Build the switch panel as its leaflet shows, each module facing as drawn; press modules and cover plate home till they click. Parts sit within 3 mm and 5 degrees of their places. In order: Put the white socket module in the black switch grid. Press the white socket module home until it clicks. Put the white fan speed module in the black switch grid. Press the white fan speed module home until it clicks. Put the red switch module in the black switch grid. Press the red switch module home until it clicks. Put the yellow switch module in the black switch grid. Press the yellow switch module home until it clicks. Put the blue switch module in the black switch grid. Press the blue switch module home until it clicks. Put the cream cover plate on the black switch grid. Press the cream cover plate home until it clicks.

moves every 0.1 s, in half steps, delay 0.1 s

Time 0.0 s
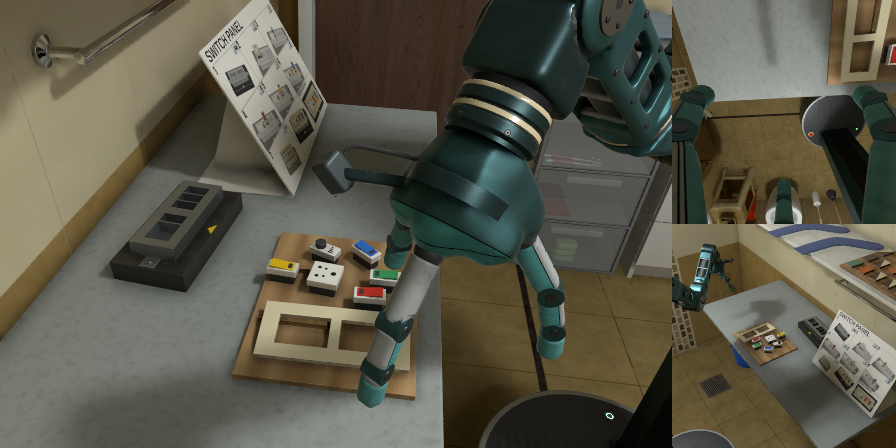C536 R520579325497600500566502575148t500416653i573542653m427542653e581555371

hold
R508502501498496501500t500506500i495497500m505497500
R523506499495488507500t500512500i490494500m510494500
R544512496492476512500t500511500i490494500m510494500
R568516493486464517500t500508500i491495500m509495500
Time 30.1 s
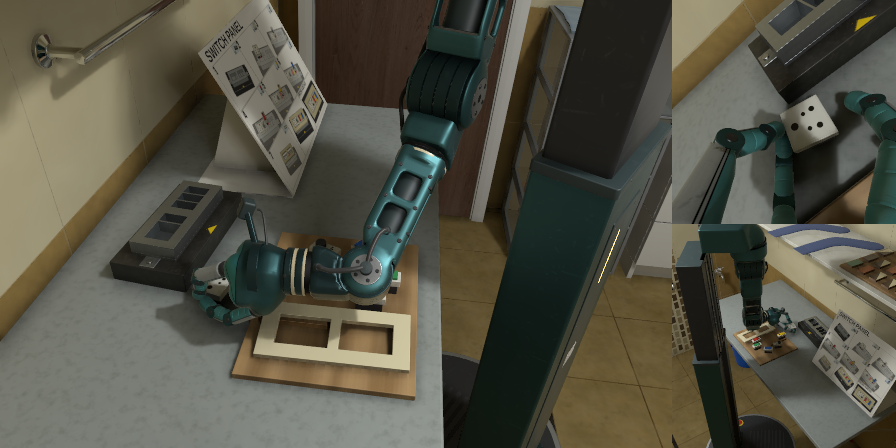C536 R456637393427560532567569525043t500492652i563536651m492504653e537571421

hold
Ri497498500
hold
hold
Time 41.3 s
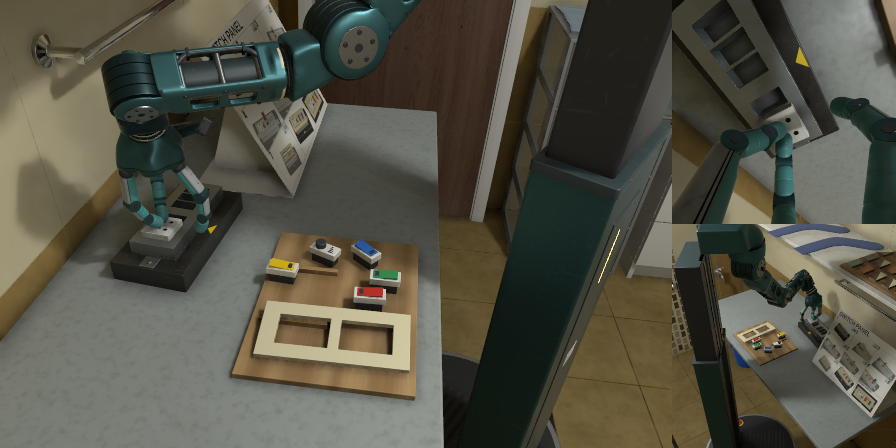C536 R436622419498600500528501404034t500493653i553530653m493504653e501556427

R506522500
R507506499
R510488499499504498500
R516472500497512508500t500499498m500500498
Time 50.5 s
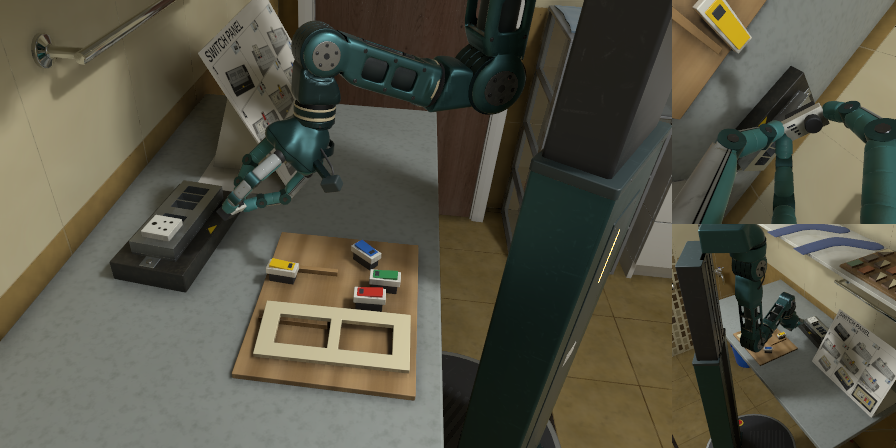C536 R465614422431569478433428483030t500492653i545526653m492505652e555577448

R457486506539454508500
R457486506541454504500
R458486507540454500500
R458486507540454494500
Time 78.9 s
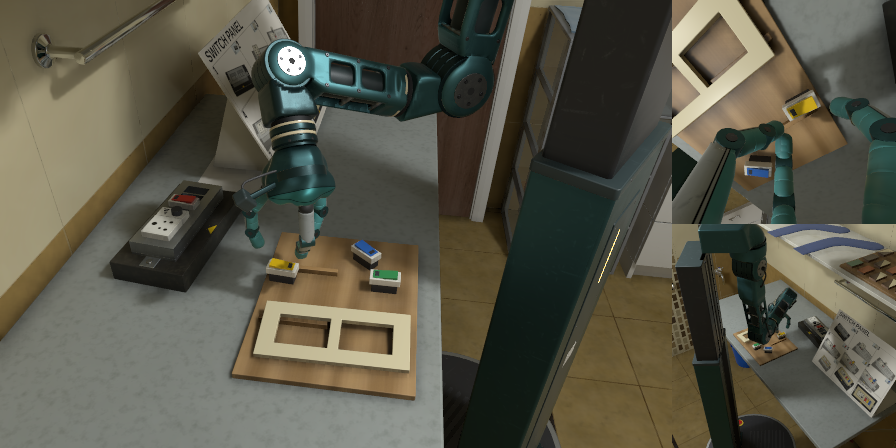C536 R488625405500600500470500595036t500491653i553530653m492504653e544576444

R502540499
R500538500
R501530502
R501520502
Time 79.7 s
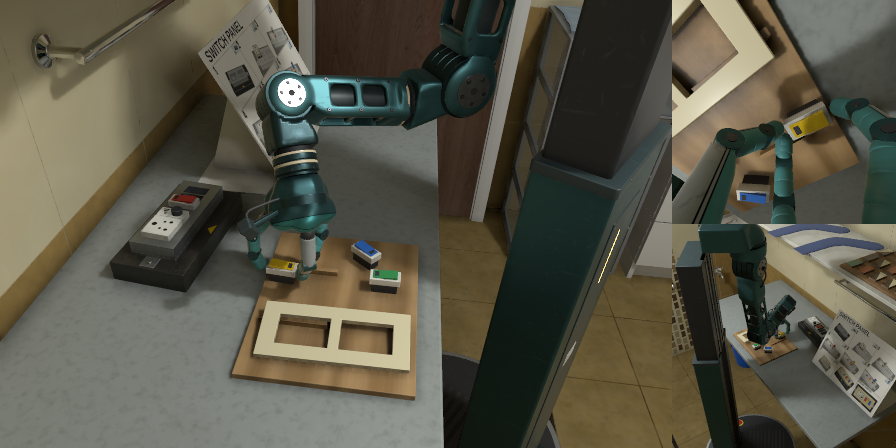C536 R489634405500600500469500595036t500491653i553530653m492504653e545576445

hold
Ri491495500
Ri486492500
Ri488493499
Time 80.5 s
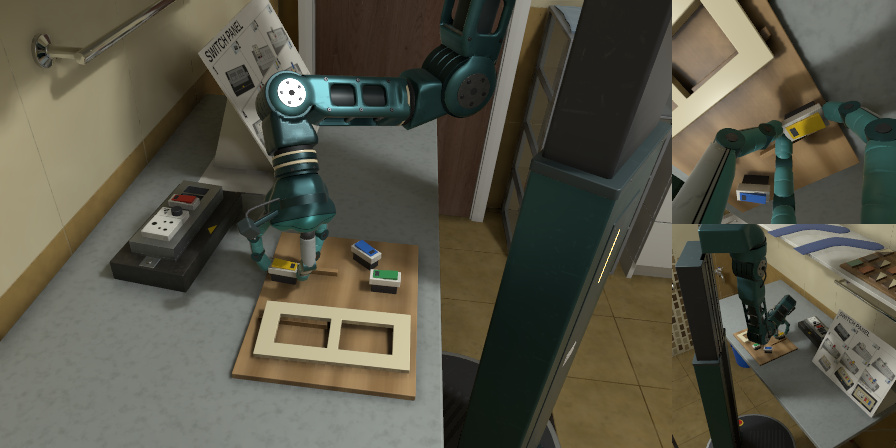C536 R489634405500600500469500595031t500491653i545526653m492505653e545576445

Rt500505498m505497498
Rm506497497
hold
hold
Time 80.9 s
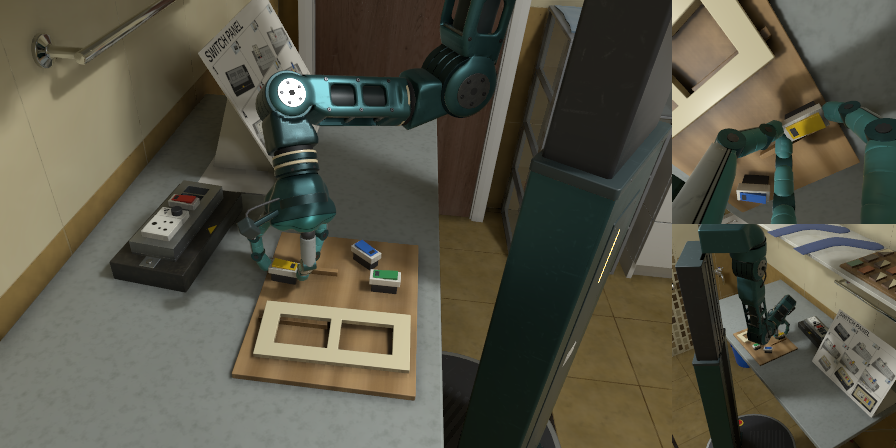C536 R489634405500600500469500595030t500491653i545526653m492505653e545576445

R500490500
R500478500
R500462500
R498450501498498501500
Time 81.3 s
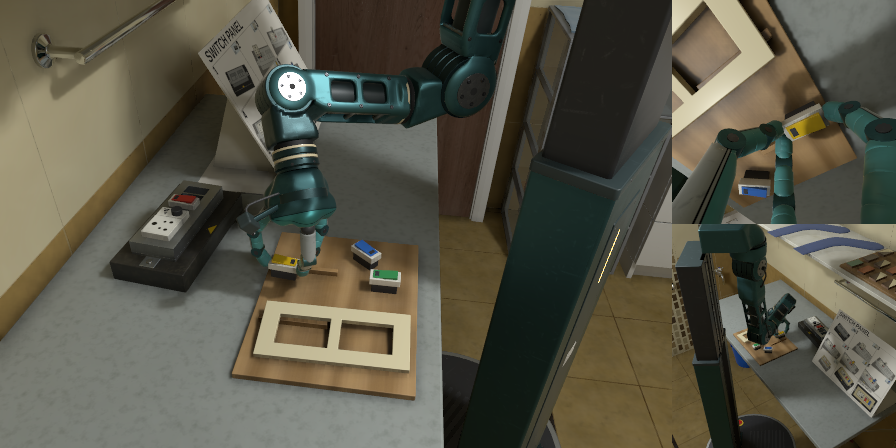C536 R489630405500600500469500595030t500491653i545526653m492505653e545576445

R494448505497490508500
R488458511498480515500
R482472519497466524500
R476482524498456531500
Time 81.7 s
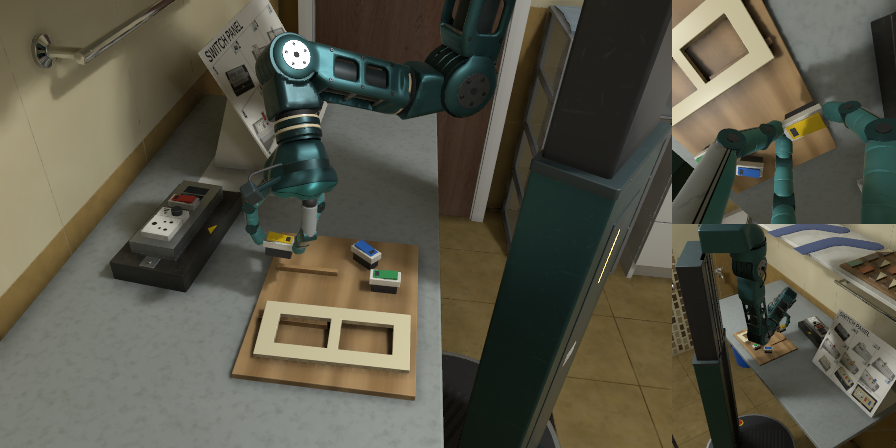C536 R487621406492600498460499591030t500491653i545526653m492505653e545576445

R473490524500452537500
R473492524503450540500
R473492524507450539500
R471492525511452540500
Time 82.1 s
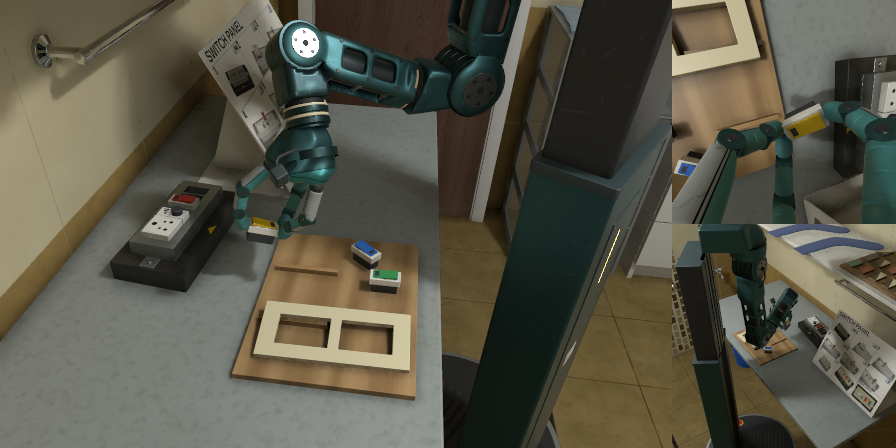C536 R481619411468594491433484572030t500491653i545526653m492505653e549577446

R471496525516452539500
R470496523519454540500
R470494523523454538500
R470494523526454536500
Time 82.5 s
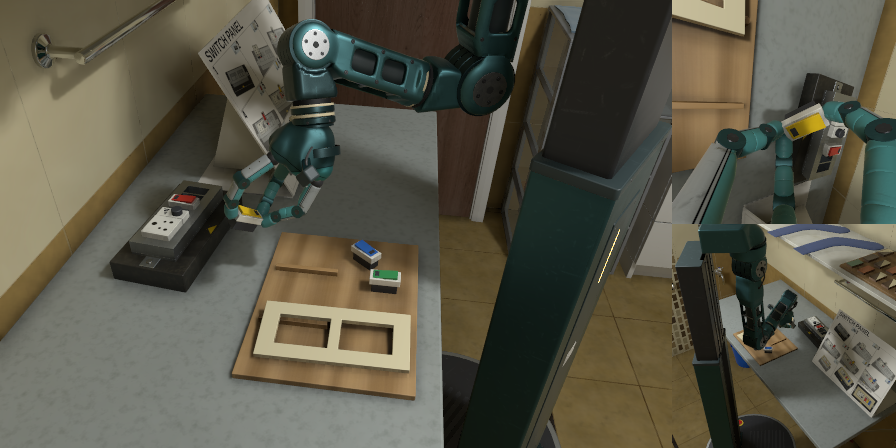C536 R474617416446583487421456544030t500491653i545526653m492505653e553577447

R467494523529454533500
R467492523533456532500
R467492523535454528500
R467488523538454522500
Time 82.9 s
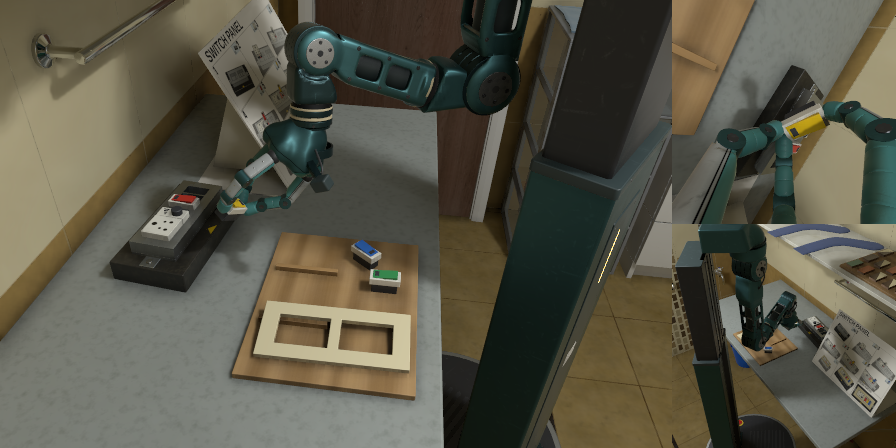C536 R467616421433572483426433506030t500491653i545526653m492505653e555577448

R466486525540454516500
R464484523542454511500
R463484524542454506500
R463486524543454500500
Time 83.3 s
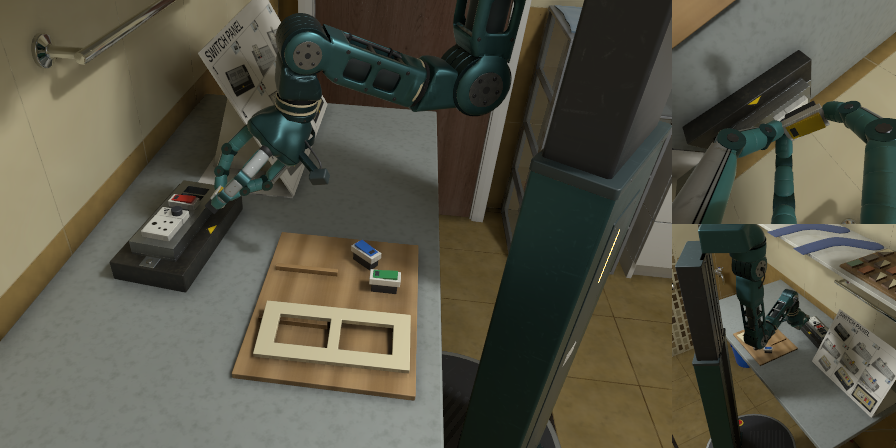C536 R460613426431570480439430463030t500491653i545526653m492505653e551577447

R463486524542452493500
R464486523540452489500
R464488523538452486500
R464492523537452481500
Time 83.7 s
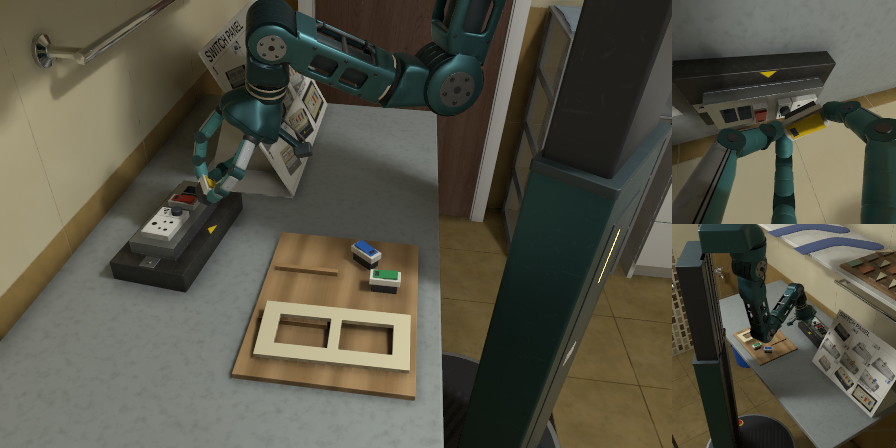C536 R452610431442579480455449426030t500491653i545526653m492505653e540576444

R464496523537452478500
R463500522536452477500
R463502522531452475500
R463506524530450474500
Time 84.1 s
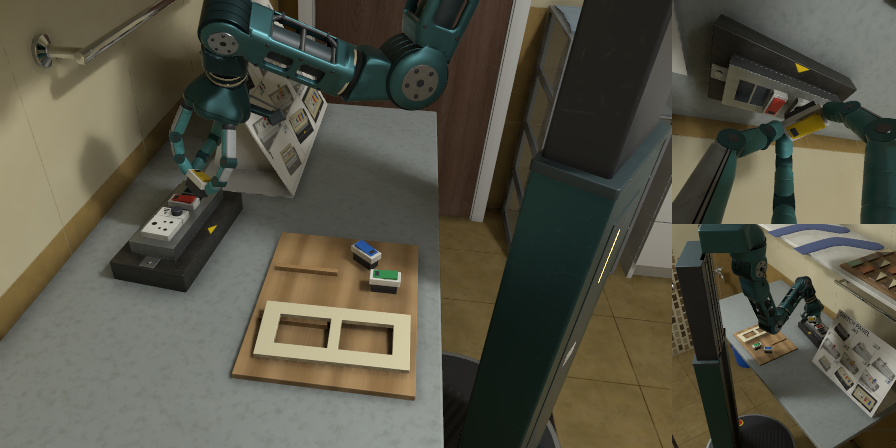C536 R445610436463591485479476405030t500491653i545526653m492505653e527573442

R463510524529450472500
R464512523528452471500
R466514522522456473500
R472516519517462477500
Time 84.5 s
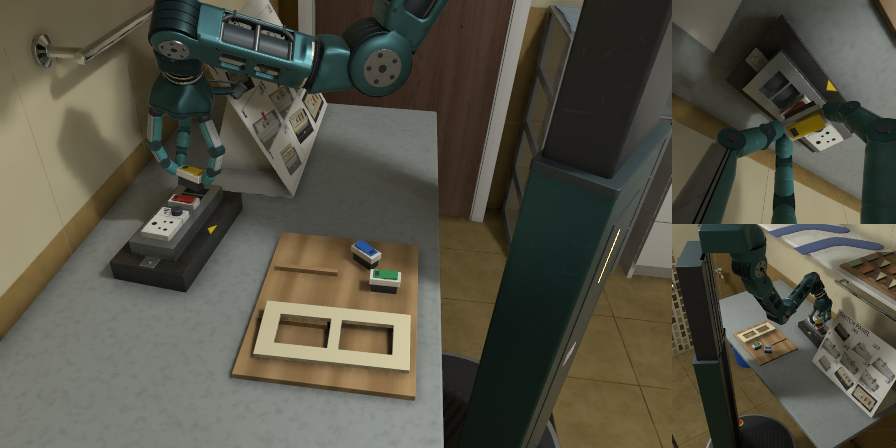C536 R439612441486599494511496401030t500491653i545526653m492505653e514567440

R482514513512474484500
R490510506506484492500
hold
hold
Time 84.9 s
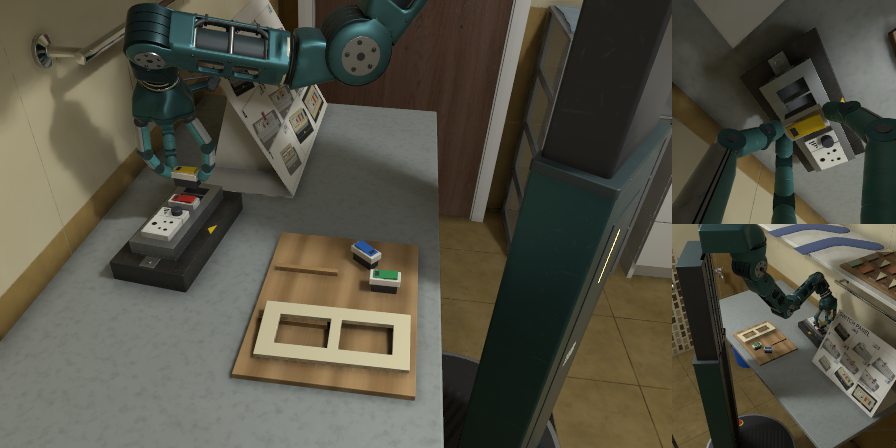C536 R435615444498600500528501404030t500491653i545526653m492505653e506563439

R500500500
hold
R500502500
R502508499503500500500
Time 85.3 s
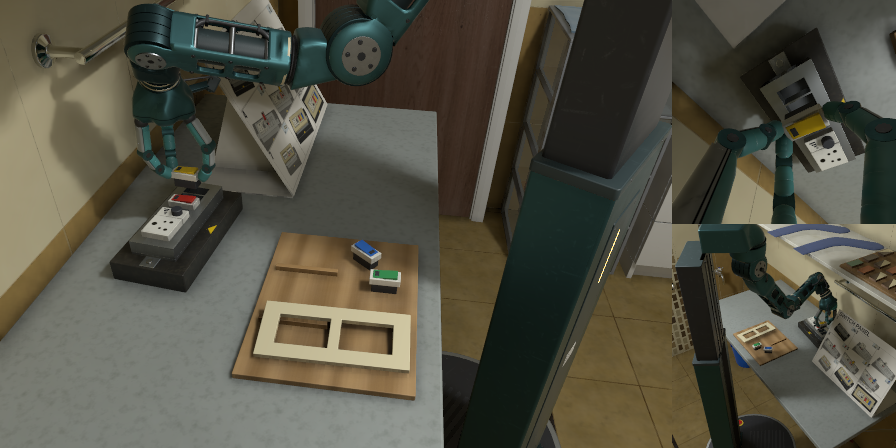C536 R435615444497600500528501404030t500491653i545526653m492505653e507563439

R502516496
R500522497
R500524500500502500500
R501524502
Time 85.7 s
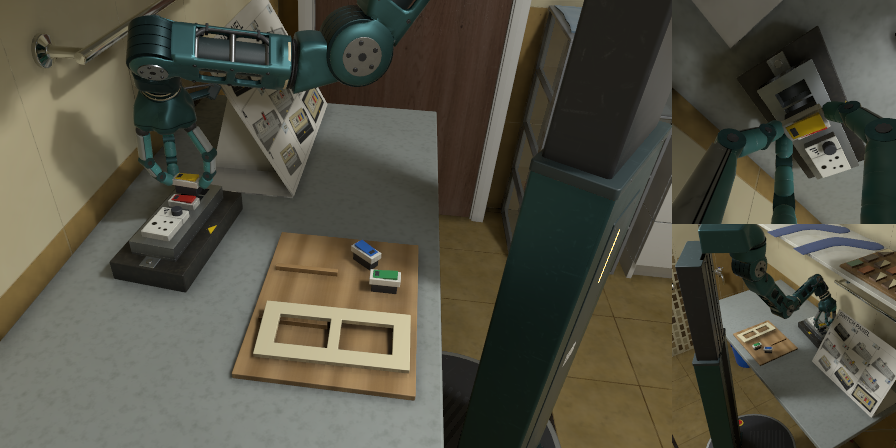C536 R435619443497600501528502404030t500491653i545526653m492505653e507563438

R500520500
R500516500
R500512500
R500512500
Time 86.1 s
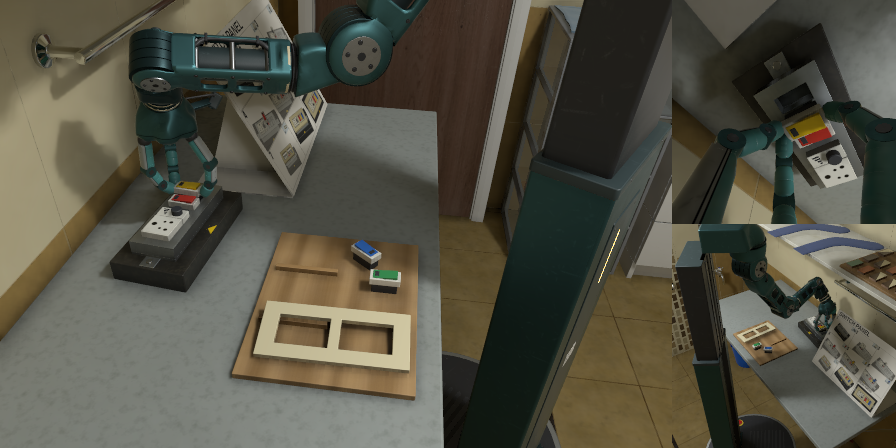C536 R435623444497600501527502404030t500491653i545526652m492504653e506563438

R500512500
R500510500
hold
hold
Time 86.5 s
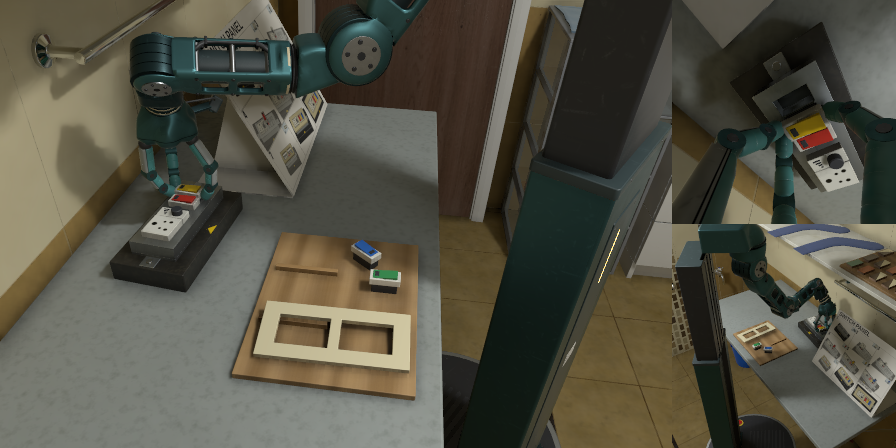C536 R435624444497600501527502404030t500491653i545526652m492504653e506562438

Rt500501499i513507500m501499499
Ri520511498
Ri523513496
Ri507504499
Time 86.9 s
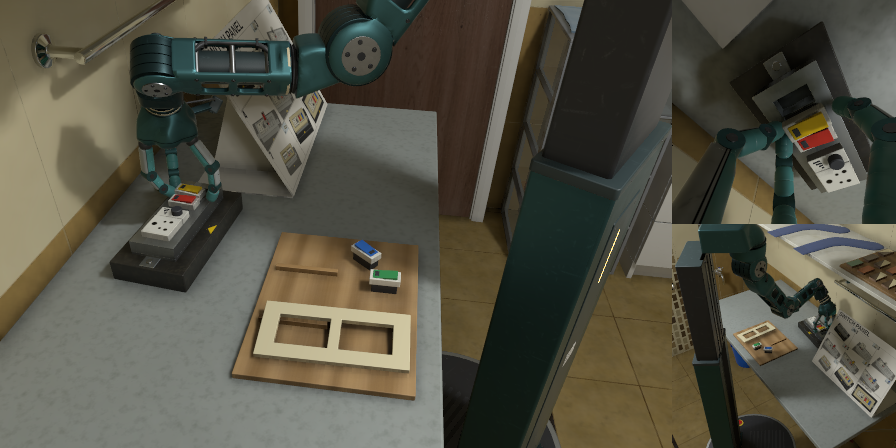C536 R435624444497600501527502404040t500492652i559534652m493504652e506563438

Ri494497501
Ri489494502
Ri492495501
hold
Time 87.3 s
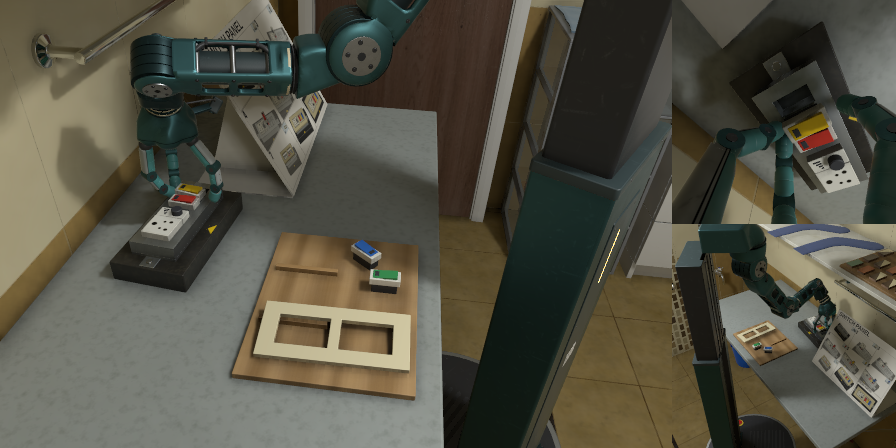C536 R435624444497600501527502404038t500492652i557533652m492504652e506563438

Ri498499500
hold
hold
R497498503499500496500
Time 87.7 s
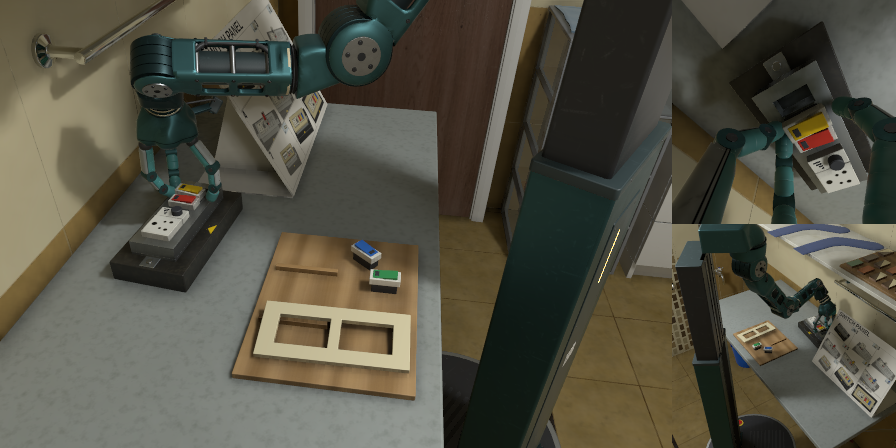C536 R435624444497600501527502404036t500492652i554531652m492504652e506563438

R494494502498498494500
R494486502498498494500
R499480498
R503474497
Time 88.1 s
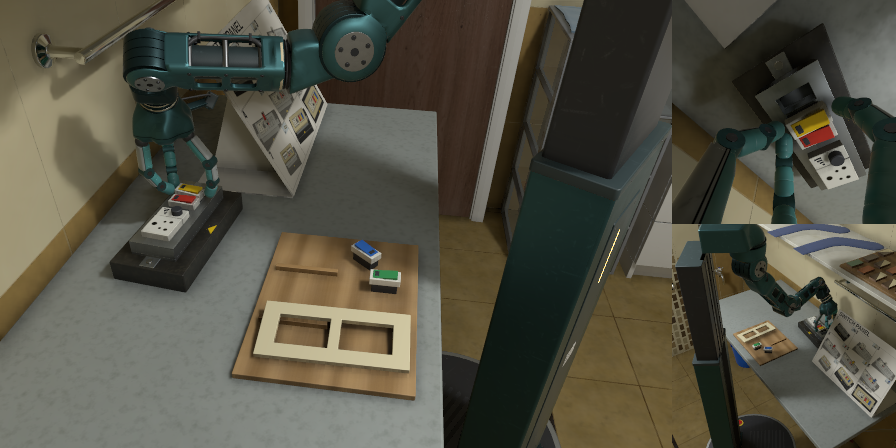C536 R434622444501600500528500404036t500492652i554531652m492504652e504561439

R510476496
R527484495
R537496491
R533504492
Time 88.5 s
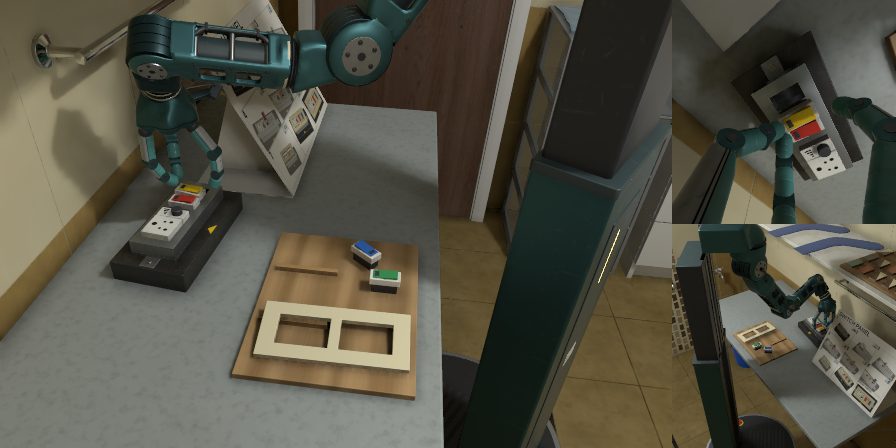C536 R439618443500600500528500404036t500492652i554531652m492504652e509564439

R524510495
R513516497
R504522499
R503528500
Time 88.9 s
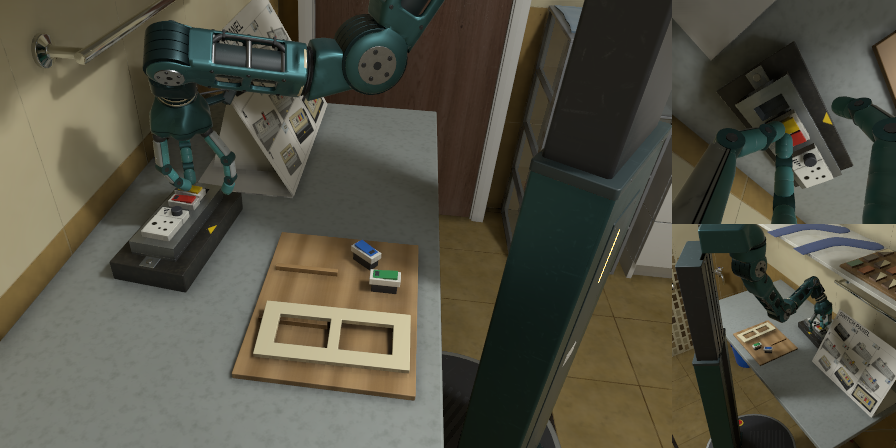C536 R442620442500600500528500404036t500492652i554531652m493504652e512566439

R504534499t500500501m500500501
R504532499t500499502
Rm499501503
Rt500499502
